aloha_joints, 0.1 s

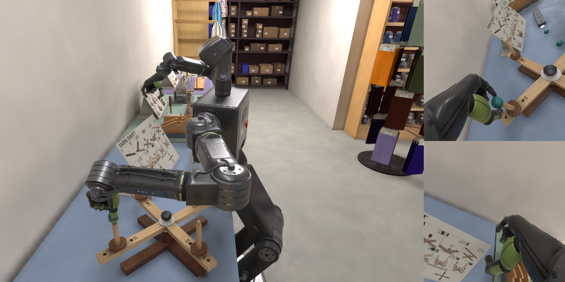R joints 115 65 -90 117 -99 82 -128, 461 -263 376, 1 1 -100, 100 0 1, 39, tips 15 10 115, 15 84 115, 6 43 74, -10 41 66, -21 39 60. L joints 89 123 -87 116 122 -70 -58, 233 469 235, 0 -1 -100, -71 71 -1, 18, tips 15 -23 125, 15 -69 126, 7 -43 74, -10 -40 66, -21 -39 59. Torso joints 461. Base. Camera -213 1007 772, 24 -88 -42, -96 -27 1
[1.553, 2.155, -1.526, 2.020, 2.133, -1.215, -1.011, 0.19, 0.015, -0.023, 0.125, 0.015, -0.069, 0.126, 0.007, -0.043, 0.074, -0.010, -0.040, 0.066, -0.021, -0.039, 0.059, 2.011, 1.136, -1.563, 2.038, -1.729, 1.439, -2.228, 0.40, 0.015, 0.010, 0.115, 0.015, 0.084, 0.115, 0.006, 0.043, 0.074, -0.010, 0.041, 0.066, -0.021, 0.039, 0.060, 0.461, 0.000, 0.000, 0.000]

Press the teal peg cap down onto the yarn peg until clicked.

[1.553, 2.155, -1.526, 2.020, 2.133, -1.215, -1.011, 0.11, 0.015, -0.029, 0.125, 0.015, -0.062, 0.126, 0.007, -0.043, 0.074, -0.010, -0.040, 0.066, -0.021, -0.039, 0.060, 2.011, 1.136, -1.563, 2.038, -1.729, 1.439, -2.228, 0.41, 0.015, 0.011, 0.114, 0.015, 0.084, 0.115, 0.006, 0.043, 0.075, -0.010, 0.041, 0.066, -0.021, 0.039, 0.060, 0.461, 0.000, 0.000, 0.000]
